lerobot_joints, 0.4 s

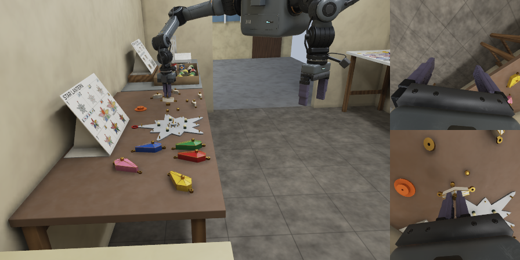R joints 72 66 -100 103 -65 -13 85, 401 -381 106, 1 0 -100, -65 76 0, 12. L joints -4 108 -17 129 -62 1 37, 300 450 244, 0 0 -100, 100 0 0, 94. Torso joints 666. Base. Camera 1183 987 545, -53 -75 -39, -81 59 -4
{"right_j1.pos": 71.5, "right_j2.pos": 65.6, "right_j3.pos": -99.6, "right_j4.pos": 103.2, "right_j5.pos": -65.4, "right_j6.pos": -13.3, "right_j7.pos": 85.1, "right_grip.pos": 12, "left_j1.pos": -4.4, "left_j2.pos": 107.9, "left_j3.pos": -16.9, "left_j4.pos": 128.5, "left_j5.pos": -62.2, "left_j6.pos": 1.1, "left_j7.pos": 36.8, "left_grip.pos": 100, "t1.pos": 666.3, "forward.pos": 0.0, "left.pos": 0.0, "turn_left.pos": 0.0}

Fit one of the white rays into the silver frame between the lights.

{"right_j1.pos": 71.5, "right_j2.pos": 46.5, "right_j3.pos": -94.9, "right_j4.pos": 89.2, "right_j5.pos": -71.0, "right_j6.pos": -12.6, "right_j7.pos": 106.2, "right_grip.pos": 0, "left_j1.pos": -4.4, "left_j2.pos": 107.9, "left_j3.pos": -17.0, "left_j4.pos": 128.5, "left_j5.pos": -62.2, "left_j6.pos": 1.1, "left_j7.pos": 36.8, "left_grip.pos": 100, "t1.pos": 666.3, "forward.pos": 0.1, "left.pos": 0.2, "turn_left.pos": 0.0}
